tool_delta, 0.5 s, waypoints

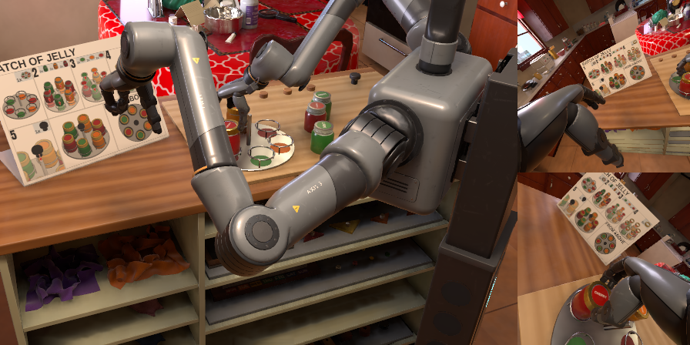R -41 748 1390, 0 100 1, -87 -1 50, 50, tips 17 15 123, 27 83 124, 6 80 125, -14 43 56. L -208 553 1038, 12 98 14, 75 0 -66, 95, tips 16 9 123, 29 -102 125, 6 -102 124, -13 -40 67. Base. Camera 870, 2 54 84, 100 -4 0

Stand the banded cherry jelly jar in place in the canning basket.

R500499519500500500486t503529493i500484498m499487497r500500500 L500501500500500500499t500500500i500500500m500500500r500500500 B500500500
